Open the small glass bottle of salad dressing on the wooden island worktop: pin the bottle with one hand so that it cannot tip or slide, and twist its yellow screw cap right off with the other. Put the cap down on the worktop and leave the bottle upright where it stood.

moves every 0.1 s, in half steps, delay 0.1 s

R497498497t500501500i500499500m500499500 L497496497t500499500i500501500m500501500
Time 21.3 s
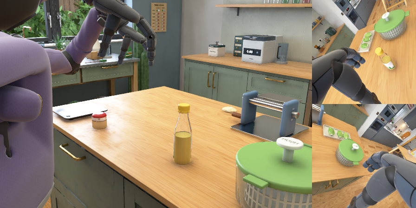C516 R485518416500600500599500490083t517489604i526592607m507592607e455492343 L484539509500600500400500509082t517511604i526408607m507408607e417545545

R498504501503496503500t500504501i500497500e501502497 L500498496500504500500t500489501i500512500m500512500
R499516509507490508500t500513503i500491501m500495501e501502491 L508502493500512500500
R501530514513482512500t500501500i500498500m500498500e507514484 L515504490500520500500t500492501i500512500m500512500
R503540518517478517500e519540482 L522506485500528500500t500494500i500504500m500504500
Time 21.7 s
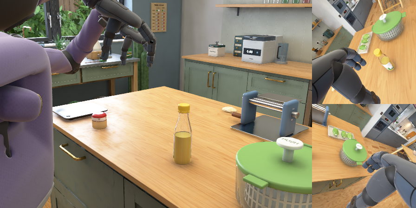C516 R485521417496600504600504495077t517496606i526588607m507588607e455492342 L486539508500600500401500515067t517501605i526418607m507418607e418544545

R502544521521476520500t500495499e524554484 L525508482499532498500t500498500i500500499m500499500
R502542523524476518500 L528508483499532498500t500489501i500506500m500503500
R500542523526478518500 L526508484500532500500t500498500i500501500m500501500
R499542524528480517500 L524506484500532500500t500489500i500508500m500505500
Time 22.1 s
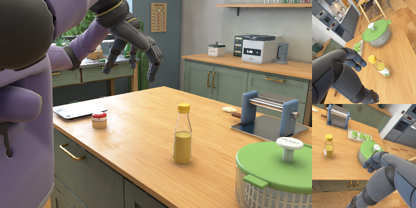C516 R486531423480596518597517515082t517492605i526589607m507589607e459502338 L492542505500600500408500538057t517495606i526422607m507422607e419541545

R500542522530482516500 L525508482499532498500t500500499i500502500m500501500
R500542522530484516500 L525510482499532498500t500503500i500501500
R500540522532486516500 L526508484500532500500i500498500
R500538522533488513500 L526508484500532500500
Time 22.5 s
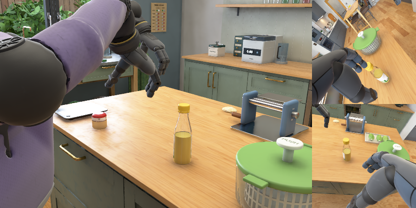C516 R486540429464587535591524533082t517492605i526589607m507589607e462516335 L499544502500600500420500560053t517494606i526425607m507425607e426542543

R500538522535492512500 L526508484499532498500i500499500m500499500
R502538521537494512500 L526508484501532497500
R501538519537496512500 L526508484502532499500
R503540518536500510500 L526508484500532500500
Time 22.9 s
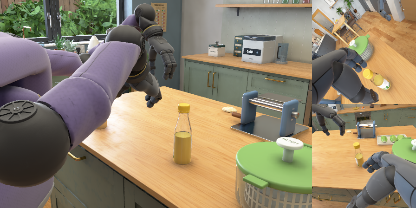C516 R486549435454571553587522545082t517492605i526589607m507589607e463533331 L505547499500600500437500577057t517496606i526424607m507424607e436546537

R503540518537502507500 L525508482500532500500
R505538518537506507500 L525508482499532498500
R507538517537510507500 L526508484499532498500
R508540516536514505500 L526508484500532500500
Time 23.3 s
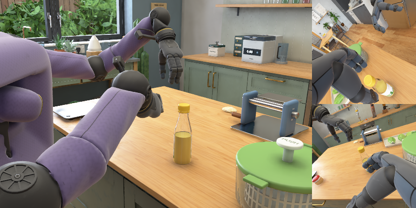C516 R488557439452553570586515548082t517492605i526589607m507589607e460550330 L511549496500600500455500589057t517496606i526424607m507424607e445548530

R510542513534516504500 L526508484502532499500e540482470
R509542512532520505500 L526508484502532499500e535474474
R511542511529524504500 L526506484499532498500e534472472
R511544511529526502500 L525508482499532498500e536474467
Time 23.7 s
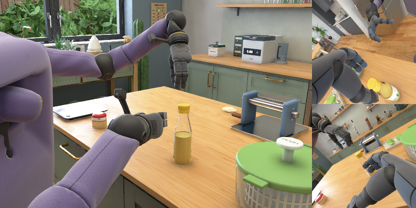C516 R491567443462529588592507538082t517492605i526589607m507589607e453566330 L518552492500600500481500598057t517496606i526424607m507424607e454545524

R512546508526528501500 L522508485500528500500e533474468
R511546506522532500500 L518504486500520500500e526476473
R510548505519534499500 L510500492499512498500
R510550503514536499500
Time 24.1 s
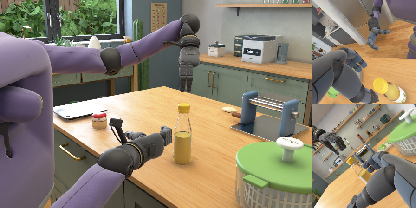C516 R495577446482511598598502518082t517492605i526589607m507589607e440584336 L523554489500600500500500600057t517496606i526424607m507424607e460539518

R508544499510532498500
R507536497506528498500
R505522496504518499500e459518537
R499508498502508499500e488504513
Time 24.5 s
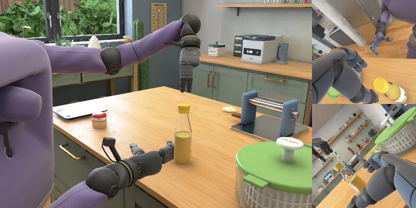C516 R497587446504505600600500496082t517492605i526589607m507589607e422598350 L523554490500600499501501600057t517496606i526424607m507424607e460539517

hold
hold
R497496499 L497496497
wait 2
R497494497 L494494496
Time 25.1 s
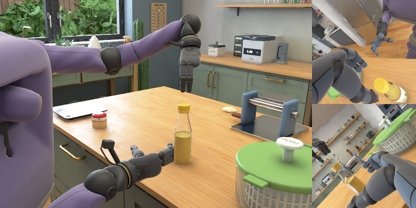C516 R498587446506504600600500494082t517492605i526589607m507589607e420599352 L523554489500600499501501600057t517496606i526424607m507424607e460539517

hold
R495496498 L495494498
L495496498
hold
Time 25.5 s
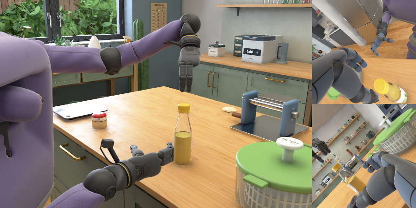C516 R497587446506504600600500494082t517492605i526589607m507589607e420599351 L523554489500600499501501600057t517496606i526424607m507424607e460539517

hold
L497506497
L497522497
L499538498503500501500
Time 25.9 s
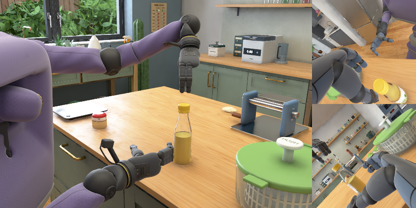C516 R497587446506504600600500494082t517492605i526589607m507589607e419599352 L523555489500600499501501600057t517496606i526424607m507424607e460539517

L499548498
L499546498
L497534499
L497524497
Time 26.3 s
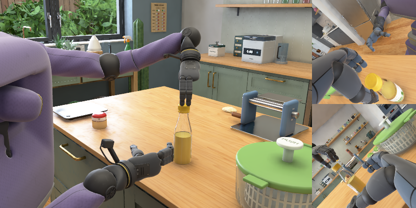C516 R497587446506504600600500494082t517492605i526589607m507589607e419599352 L523566489500600501501499600057t517496606i526424607m507424607e459544518

L497520497
L497512499
L497504499
hold
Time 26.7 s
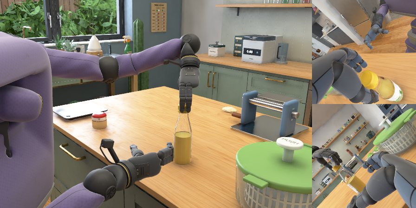C516 R497587446506504600600500494082t517492605i526589607m507589607e419599352 L523570489500600501501499600057t517496606i526424607m507424607e458546518

Li500501500m500501500
Lt500489500i500512500m500512500
hold
Li500512500m500512500
Lt500491500i500512500m500512500
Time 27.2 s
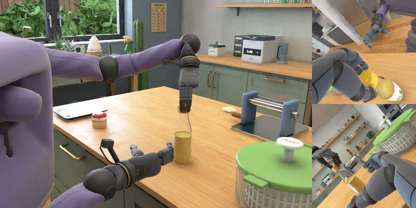C516 R497587446506504600600500494082t517492605i526589607m507589607e419599352 L523570489500600501501499600039t517488606i526434607m507434607e458546518

Lt500491500i500505500m500505500
Lt500501500i500499500m500506500
Lt501493499i500506498m500504499
Lt502481495i500516494m500509497
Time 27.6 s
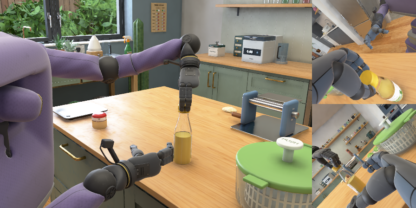C516 R497587446506504600600500494082t517492605i526589607m507589607e419599352 L523570489500600501501499600032t517486606i526438607m507438607e458546518

Lt503468489i500523490m500513495
Lt503466488i500523489m500513495
Lt504465487i500525489m500515495
hold
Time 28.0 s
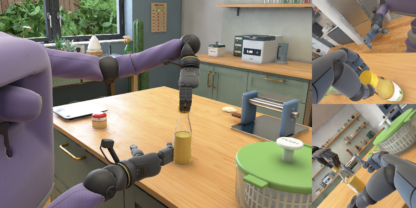C516 R497587446506504600600500494082t517492605i526589607m507589607e419599352 L523570489500600501501499600028t516484606i526440606m507440606e458547518

hold
Lt504466488
Lt504469489i500523490m500514495
L497492497t504470491i500522491m500513496
L497486497t504472491i500521491m500512496
L493482494t504473492i500520492
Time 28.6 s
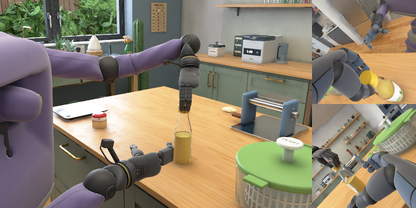C516 R497587446506504600600500494082t517492605i526589607m507589607e419599352 L523570489500600501501499600028t516484606i526440607m507440607e458546518

L489484489t504474493i500519493
L484490481t503475493m500511497
L478490472i500518493
L472492466t503475493
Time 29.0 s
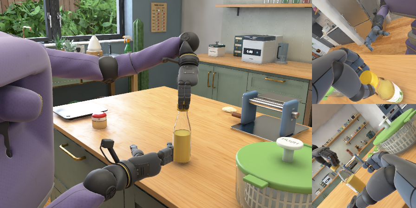C516 R497587446506504600600500494082t517492605i526589607m507589607e419599352 L521568487500600501501499600028t516484606i526440607m507440607e457547519

L467494459
L466494455
L462494452
R504504505500496500500 L462496452e491510505
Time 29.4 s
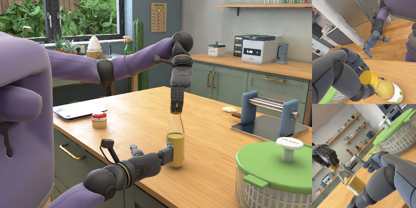C516 R497587446506504600600500494082t517492605i526589607m507589607e419599351 L515568479500600501501499600028t516484606i526440607m507440607e454550521

R515514516500490500500 L466496455e493504505
R525522525500484500500 L472496461
R530528533500482500500 L478494472
R533530536500482500500 L483496479
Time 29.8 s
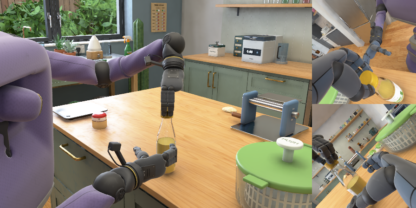C516 R500590450499504600600500501082t517492605i526589607m507589607e429593349 L509568469500600500501500600028t516484606i526440607m507440607e452551522

R526524546500484500500 L485498484
R516518552498490501500 L489502487
R502508549 L491506493
R494500539t500507501i500494500m500494500 L494508496t504474493i500519492
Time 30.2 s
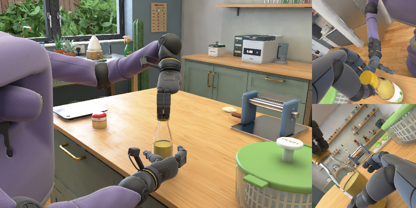C516 R507596460488504599599500512082t517492605i526589607m507589607e446577357 L506569466500600500501500600028t516484606i526440607m507440607e452553522

R492498529t500513501i500488500m500488500
R493498522t500512500i500488500m500488500
R494498513t500510500i500488500m500488500 L499500498
Rt500496500i500488500m500488500
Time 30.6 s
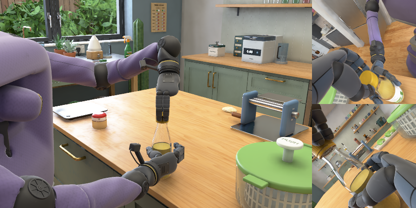C516 R506597467488504599599500512062t517502606i526579607m507579607e445574366 L506570466500600500501500600028t516484606i526440607m507440607e451553522

Rt500494500i500488500m500488500
Rt500506500i500499500m500501500 Lt504472492i500520492m500512496
R497496497t501521499i500496499m500501500 Lt504470491i500521491m500513496
Rt502533495i500488496m500497498 Lt504469490
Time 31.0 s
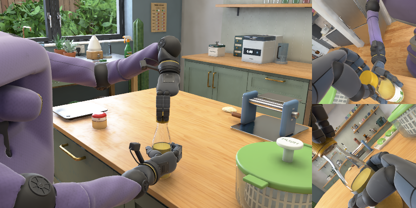C516 R506597468488504599599501512053t517500606i526568607m507568607e445574366 L506570466500600500501500600028t517484606i526440607m507440607e451553522

Rt502537492i500480494m500491498
Rt502531493i500479494m500490498
Rt503532491i500474492m500485497 Lt505470491
hold
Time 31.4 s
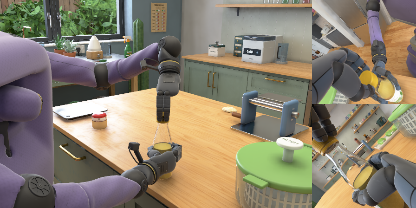C516 R505597468488504599599500512041t517513605i526570606m507570606e445575366 L506570466500600500501500600028t516484606i526441607m507441607e452553522

R500496494500498500500i500475492 Lt505471491
R500496494 Lt504472492i500520492m500512496
R500496494500500500500
Lt504474492i500519492m500511496
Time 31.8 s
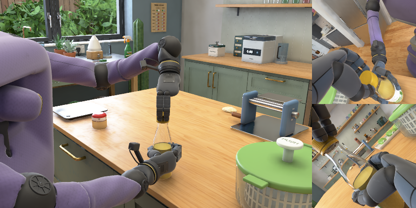C516 R505597468487504599599500513041t517512605i526569606m507569606e445574367 L506570466500600500501500600028t517484606i526441607m507441607e452553522

hold
L496498500502496499500t504472492i500520492m500512496
L496498500503472501500t504469490i500521490
L497498499501446502500t505467489i500523490m500513495
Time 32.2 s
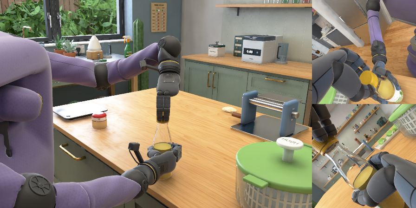C516 R505597468487504599599500513041t517512605i526569606m507569606e445574367 L506570466500600500500500600028t517485605i526441607m507441607e451553522

L497498499500426500500
L497498499502412499500
L498498501502406499500t512470491i500521491m500513496
L498498501500406500500t512472492i500520492m500512496e482504514
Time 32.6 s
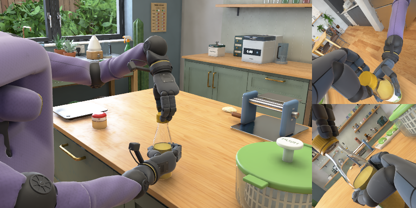C516 R505597468486504599599500514041t517513605i526569606m507569606e445574366 L506570465500600500460499592028t511484605i526441607m507441607e444553529

L498498501500406500500t508473492i500519492m500511496
R502496495 L498498501500402500500t506474493i500518493
L497498499500400500500t505475494m500510497
L497498499500400500500
